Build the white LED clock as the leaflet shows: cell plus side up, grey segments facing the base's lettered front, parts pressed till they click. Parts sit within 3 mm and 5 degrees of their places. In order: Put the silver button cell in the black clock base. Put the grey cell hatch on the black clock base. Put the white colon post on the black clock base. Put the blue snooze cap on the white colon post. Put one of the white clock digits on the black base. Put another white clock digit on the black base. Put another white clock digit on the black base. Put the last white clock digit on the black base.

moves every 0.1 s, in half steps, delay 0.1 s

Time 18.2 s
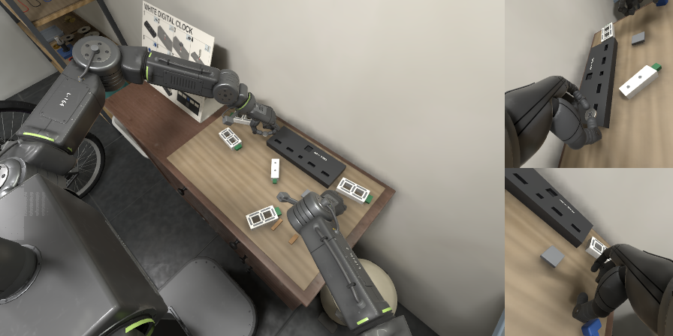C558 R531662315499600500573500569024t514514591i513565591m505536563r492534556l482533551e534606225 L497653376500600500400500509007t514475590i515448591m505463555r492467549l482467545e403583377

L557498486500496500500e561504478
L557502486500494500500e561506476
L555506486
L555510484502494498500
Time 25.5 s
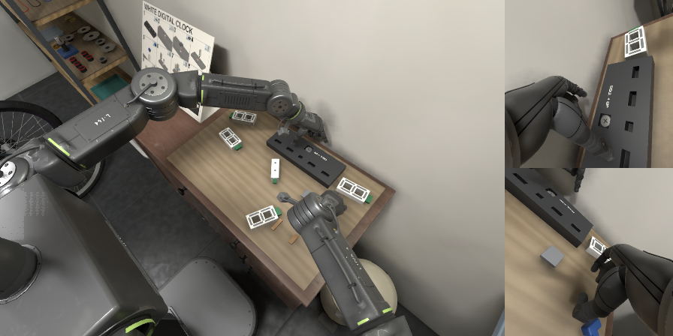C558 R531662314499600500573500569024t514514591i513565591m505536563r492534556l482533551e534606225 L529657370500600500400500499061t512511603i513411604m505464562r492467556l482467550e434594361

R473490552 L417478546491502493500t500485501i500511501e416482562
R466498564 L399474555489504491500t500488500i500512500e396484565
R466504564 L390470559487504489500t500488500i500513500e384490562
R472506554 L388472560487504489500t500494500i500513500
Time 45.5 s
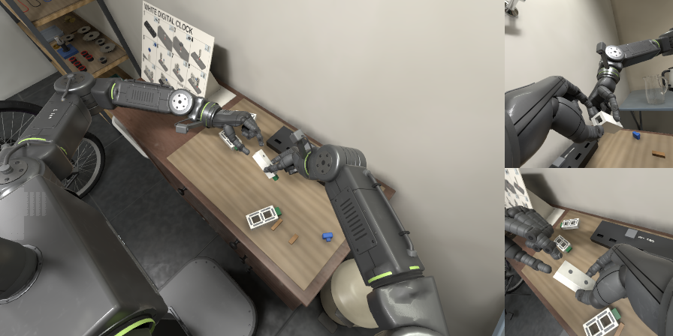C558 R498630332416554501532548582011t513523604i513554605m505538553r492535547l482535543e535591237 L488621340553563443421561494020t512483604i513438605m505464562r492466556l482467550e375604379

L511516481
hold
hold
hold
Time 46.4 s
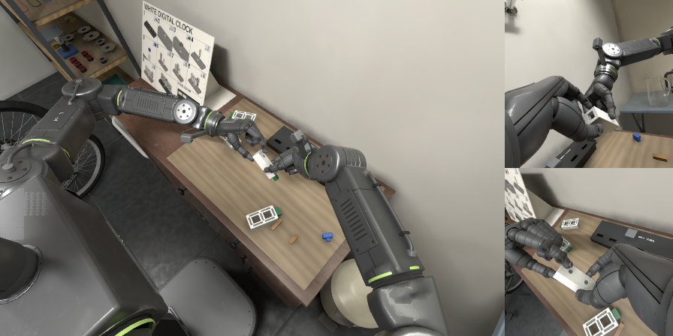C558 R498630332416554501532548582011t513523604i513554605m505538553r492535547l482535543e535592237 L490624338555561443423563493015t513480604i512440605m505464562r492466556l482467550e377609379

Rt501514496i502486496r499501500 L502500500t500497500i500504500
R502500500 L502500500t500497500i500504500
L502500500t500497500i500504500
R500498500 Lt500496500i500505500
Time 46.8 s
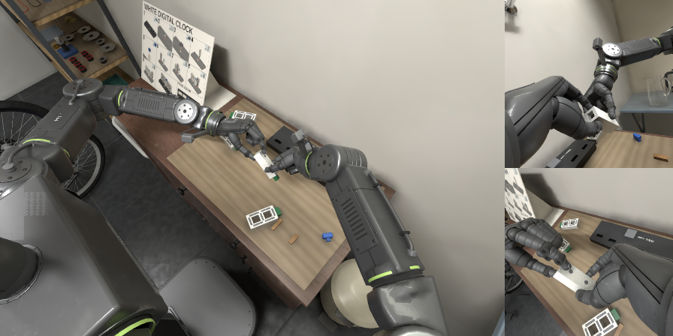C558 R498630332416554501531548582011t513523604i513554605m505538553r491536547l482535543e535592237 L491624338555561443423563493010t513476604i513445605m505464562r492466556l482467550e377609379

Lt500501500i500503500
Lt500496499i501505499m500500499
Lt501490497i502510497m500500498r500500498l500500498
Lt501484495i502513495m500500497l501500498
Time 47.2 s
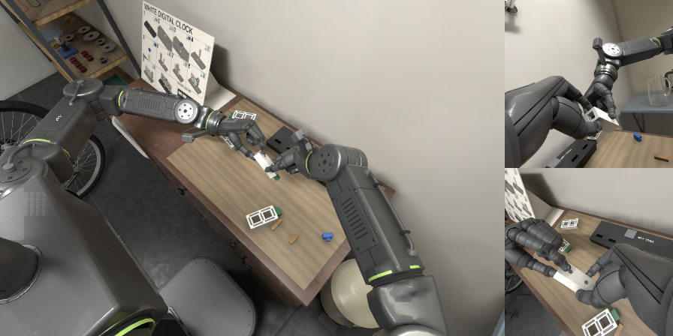C558 R498630332416554501532548582011t513523604i513554605m505538553r491536547l482535543e535592237 L491624338555561443423563493009t513476604i513447605m505464562r492466555l482467550e377609379

Rt501511497i502489497 Lm500500497r500500497
Rt500504499i500496499 Lt501485495i502514495m500500497l501499498
R500498498t500499500i500501500 Lm500500497r500500498
R502498498t500499500i500501500 Lt501485496r500500498l500500498
R504496498t500498500i500502500 Lm500500497r500500498l500500498
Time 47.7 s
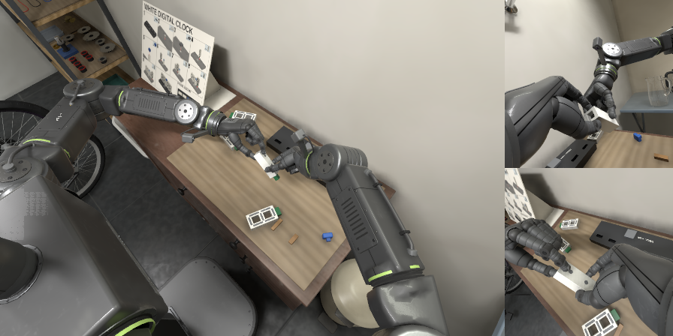C558 R498630332416554501532548582012t513522604i512555605m505538553r491536547l482535543e535592237 L491624338555561443423563493007t513475604i513447605m505463558r492466552l482466547e377609379

R508494497t500498500i500502500
R516488499t500494500i500506500m500500501r500499501l500499501 Lm500500498r500500498l500500498
R536478498500500498500t500490500i500511500m500499505r500500503l500500502 Lm500500498r500500498
R550472499t500485500i500515500m500498506r500499503l500499503
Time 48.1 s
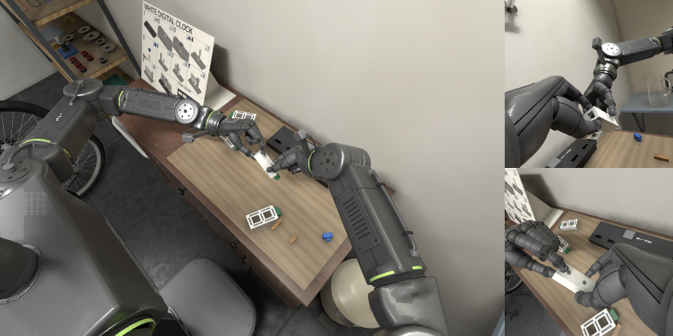C558 R500629332416554501532548582017t512519604i513559605m505538553r491536547l481535543e535592237 L491624338555561443423563493007t513475604i513447605m506463555r492467550l482466545e377609379

R544476497500500498500i500512500m500499506r501498504l501498504
Rm500500505r500499505l501498504 Lm500499499r500499499l500499499e500522494
Rl500500502 Le499538490
Rl500500501 Le499550486
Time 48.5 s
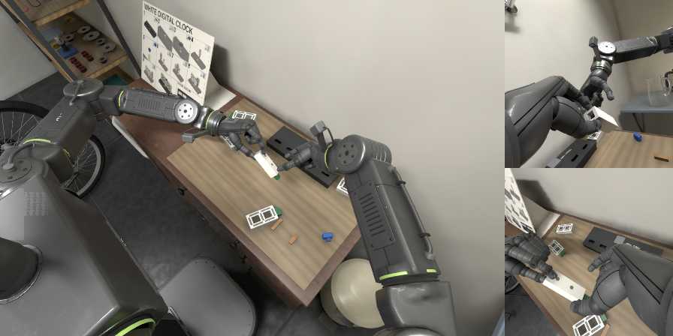C558 R507625332416555501532548582037t512505604i512574606m505536560r492534552l482533547e535591237 L491624338555561443423563493007t513475604i513447605m506463553r492466549l482466544e377610378

R502500498500500498500m500500501r500500502l500500501 L500498500e503548486
R528514498501502486500 L511488507503490510500e510490503
R562530496502502474500l501500501 L523478514507482520500t502485495r500499499l500499499e525438516
R588548494505504462500l501500501 L538470522512470531500
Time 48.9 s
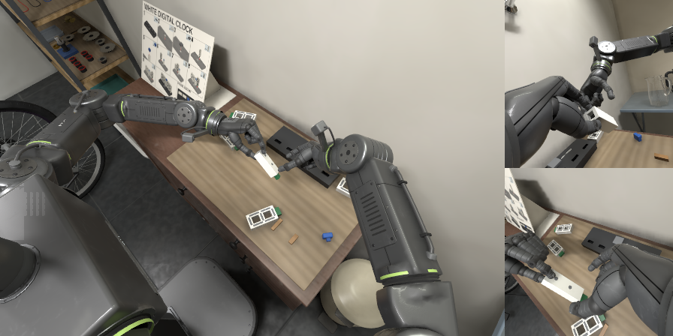C558 R509626332418557501533547582039t512504604i513574606m505536562r491534555l482533549e535590237 L491624339555562444422562492007t513475604i513447605m506462553r492466548l482466543e377616377

R600560491505504456500 L550468531517460541500
R602568491505506450500 L561480540517450547500
R600570491505506448500e500500494 L565494546519446551500
R600572493505506448500 L565510546519446551500e613458488
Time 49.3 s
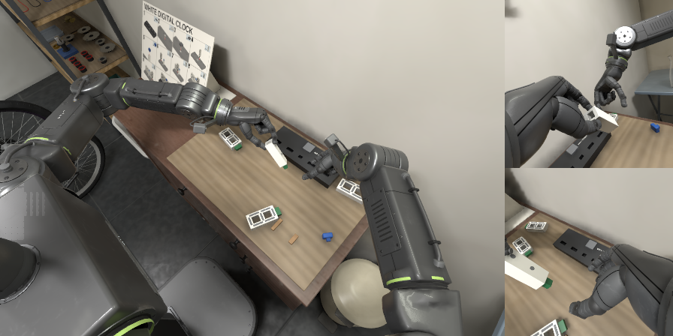C558 R525636332433575504545535582039t512504604i513574606m505536562r491534556l482533550e535591235 L499620344548578460413544480007t513474604i513447605m506462553r492465547l482465542e386606379

R600572493507504447500 L565518544522446553500
R600572493507504449500 L565526542522446553500
R596570492505504450500 L567534540522448555500
R586562492505504456500 L565552538520450553500e632460443
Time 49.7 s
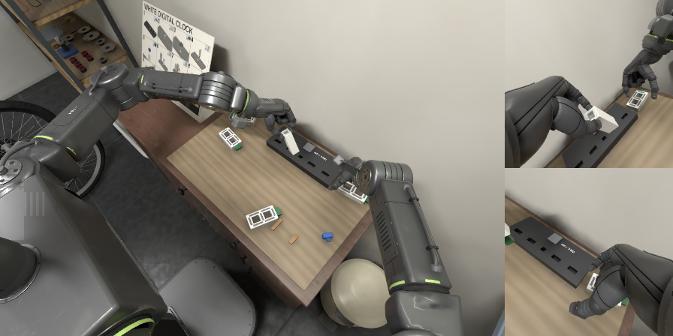C558 R543649331459591509555517582039t512504604i513574606m505536562r491534556l482533550e535592235 L510624353531593482413520455007t513474604i513447605m506462553r492465547l482465542e405599377

R570554495503504462500e498514506 L563574538519452551500e630456429
R546536497504504472500e499514510 L548584529517462539500e606466433
R524518498 L529580520512476525500e573484449
L511556509507488512500e538500471
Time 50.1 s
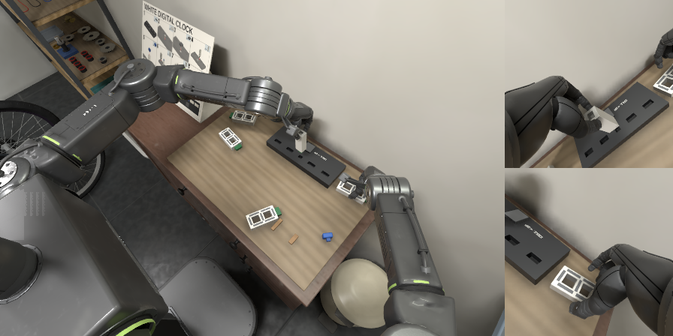C558 R558660330480597512559502581039t512504604i513574606m505536562r491534556l482533550e535595236 L521635360505600497425501434007t513474604i513447605m506462553r492465547l482465542e427592367

R496498500500500498500 Le519508487
R494498500
R496498500 L496502498
hold
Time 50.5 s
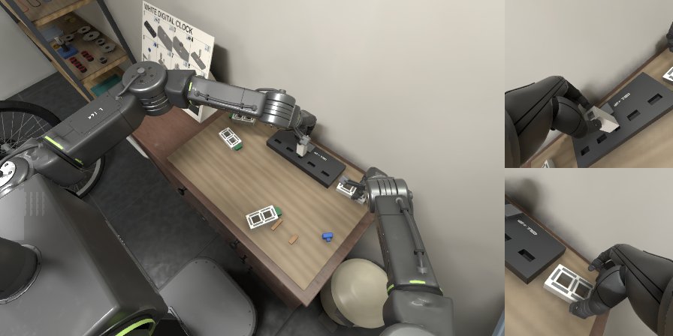C558 R559660330483598512559500581039t512504604i513574606m505536562r491534556l482533550e535595236 L522643362500600500429499430007t513474604i513447605m506462553r492465547l482465542e431592363

hold
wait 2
R494498500 L496498500
hold
hold
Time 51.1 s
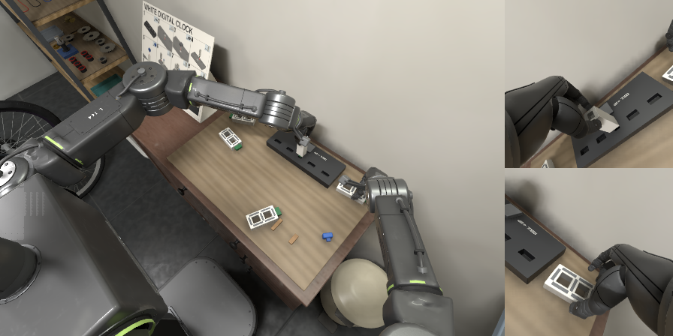C558 R559660330483598512559500580039t512504604i513574606m505536562r491534556l482533550e535595236 L522643362500600500429499430007t513474604i513447605m506462553r492465547l482465542e431592363

L496498500
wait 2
L496504500
L496508500
L496510500
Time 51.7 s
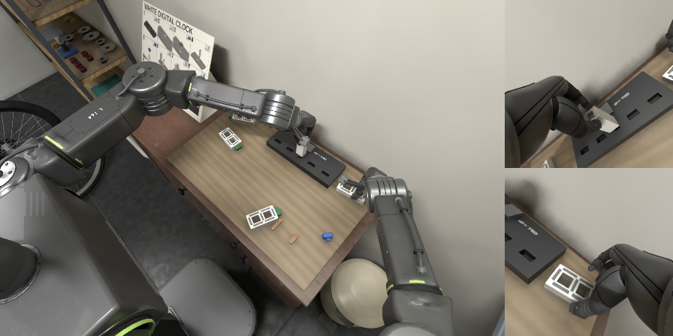C558 R558660330483598512559500581039t512504604i513574606m505536562r491534556l482533550e535595236 L522643362500600500429499430007t513474604i513447605m506462553r492465547l482465542e431592364

L496508500
L496506500
L496506500
hold
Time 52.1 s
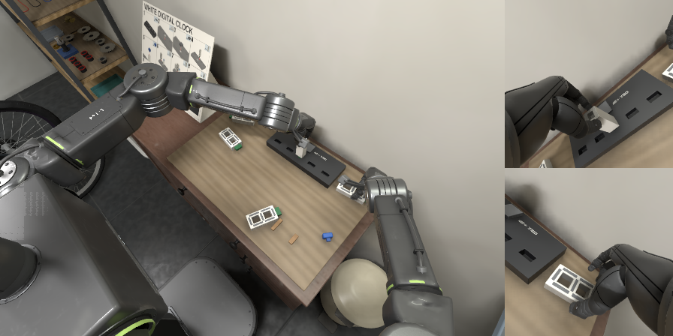C558 R558660330483598512559500581039t512504604i513574606m505536562r491534556l482533550e535595236 L522645362500600500429499430007t513474604i513447605m506462553r492465547l482465542e431593364

hold
hold
L498500500t502482494i503517494r499499500
L498510500t502475490i504523490l500500501
L498518498t503475489i505524489
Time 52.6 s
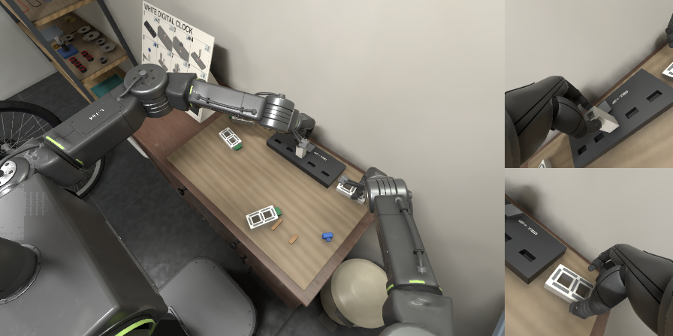C558 R558660330483598512559500581039t512504604i513574606m505536562r491534556l482533550e535595236 L522646362500600500429499430007t513474604i513447605m506462553r492464547l482465542e431593364

L496526498t503474489i504525489
L496526498
L496524500
L496524500
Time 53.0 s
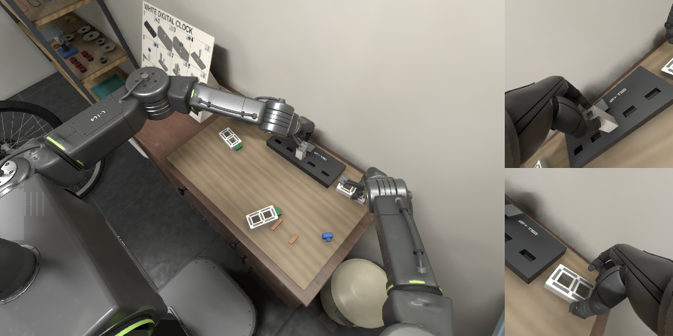C558 R558660330483598512559500581039t512504604i513574606m505536562r491534556l482533550e535595236 L522648362500600500429500430006t513473604i513447605m506462553r491464547l481465543e431595363

hold
hold
hold
L498520502
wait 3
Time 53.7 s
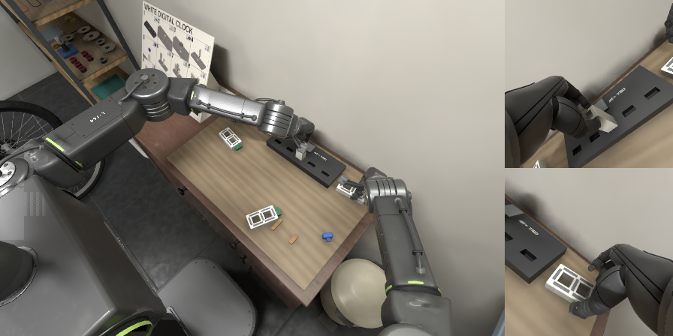C558 R558660330483598512559500580039t512504604i513574606m505536562r491534556l482533550e535596236 L522649362500600500429500430006t513473604i513447605m506462553r491464547l481465543e431596363

R509484491 L496516500t501487496i502513496
R521468479 L496514500t500499500i500501500
R532450466 L496510500t500501500i500499500
R534444462 L498500500t500501500i500499500
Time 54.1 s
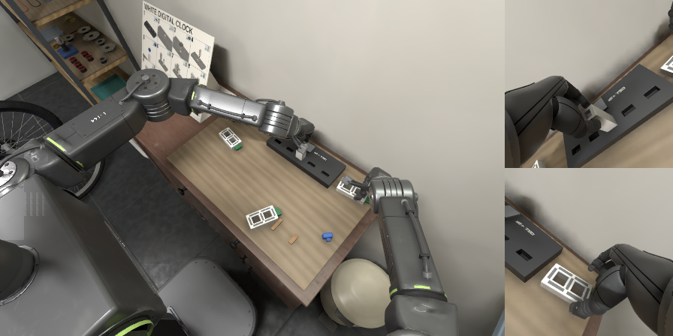C558 R561657328483598512559500580039t512504604i513574606m505536562r491534556l482533550e535595235 L522651362500600500429500430008t512475604i513446605m506462553r491464547l481465543e431596363

R532444462 L496486500t500501500i500498500
R524452466 L496476498t500502500i500497500
R515468479 L496456496500502498500t500509500i500492500m500501504r500500501l501502502
L499438490498504498500t500511500i500490500m500501506r500502505l500501503
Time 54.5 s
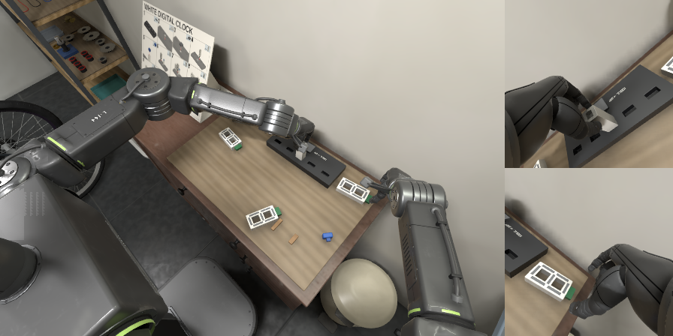C558 R566648322483598512559500581039t512504604i513574606m505536562r491534556l482533550e535592228 L522648362500600500429499430012t512477604i513443605m506462553r491464547l481465543e431596363

L503432462490512495500m500501506r500501504l501502504
L509442431479522491500m500500505
L514464403471532488500m500500504r500500502l500500501e498500500
L517488391467536486500l500500501e504514498
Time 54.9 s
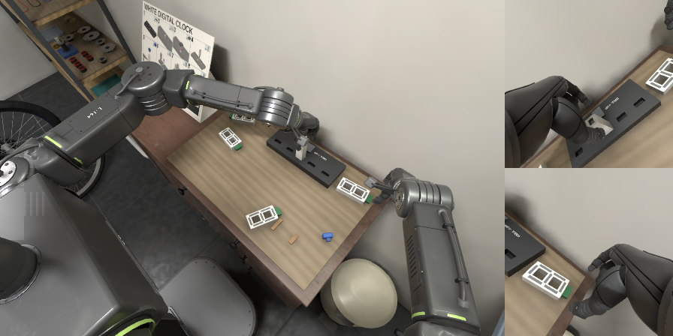C558 R567648321483598512559500580039t512504604i513574606m505536562r491534556l482533550e535592227 L523638354503600492423497436026t512487604i513434605m506464560r491465552l482467547e430592364

L516514385467536484500r500500502l500500501
L518528383467536484500
L516538385467536484500r500500502l500500501
L518542385467538484500l500500501
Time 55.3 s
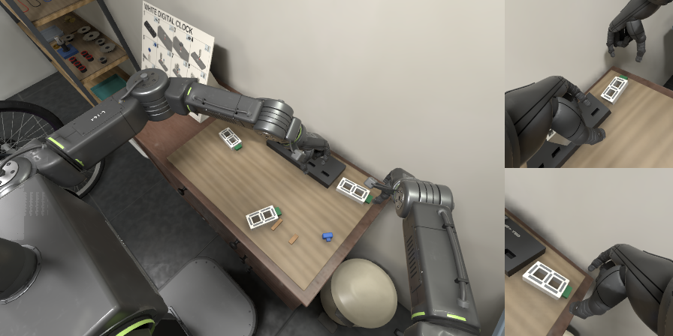C558 R567648321483598512559500580039t512504604i513574606m505536562r491534556l482533550e535592227 L527640334508596473411494455026t512488604i513434605m506464562r491465554l482467548e431596363

L516548387467536486500
L517554391467534486500l501500501
L515564399469532486500r500501501
L514572409473528488500
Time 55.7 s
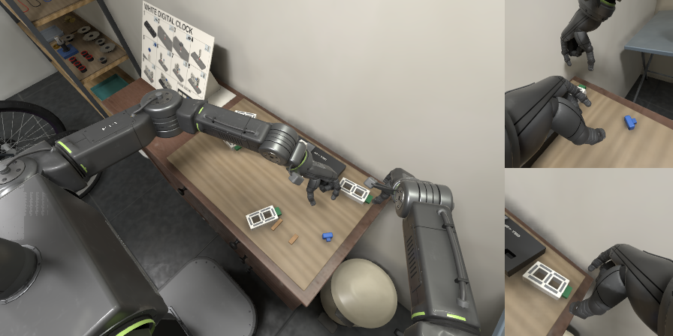C558 R567648321483598512559500580039t512504604i513574606m505536562r491534556l482533550e535592227 L531648314507589454403495476026t512488604i513434605m506464562r491466555l482467549e434607359

L511568425477524489500e515562459
L508558441483518491500
L504536464489510493500
L499518482
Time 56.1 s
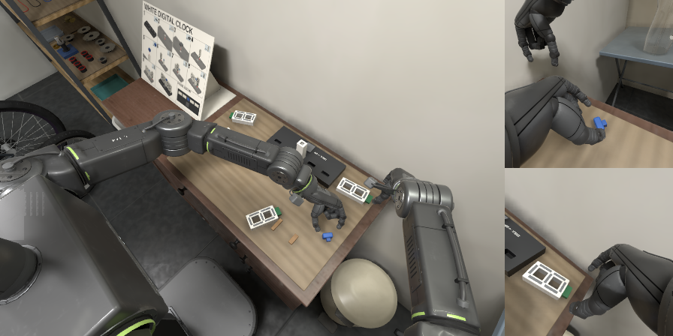C558 R567648321483598512559500580039t512504604i513574606m505536562r491534556l482533550e535592227 L533659301504582442400499490026t512488604i513434605m506464562r491467556l482467550e437618352

hold
hold
hold
L498516500500502500500
L498532500
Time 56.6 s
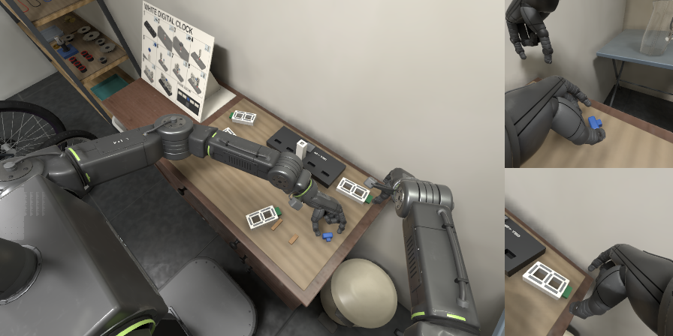C558 R567648321483598512559500581039t512504604i513574606m505536562r491534556l482533550e535592227 L533660300505581441400500491026t512488604i513434605m506464562r491467556l482467550e437620351

L498542500
L496538500500502500500
L496524500
hold
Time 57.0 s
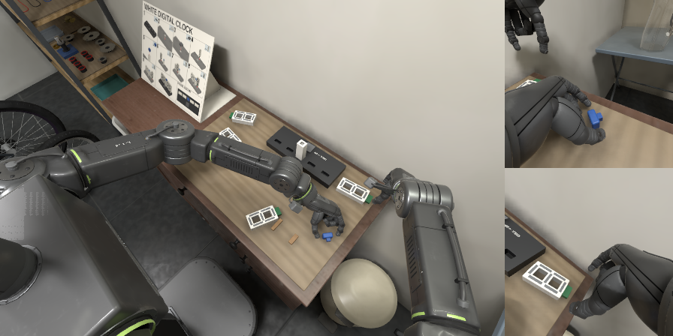C558 R567648321483598512559500580039t512504604i513574606m505536562r491534556l482533550e535592227 L533666300504581441400499492026t512488604i513434605m506464562r491467556l482467550e437623349

hold
hold
L498498498t500497500i500503500
Lt500495500i500505500
Li500505500
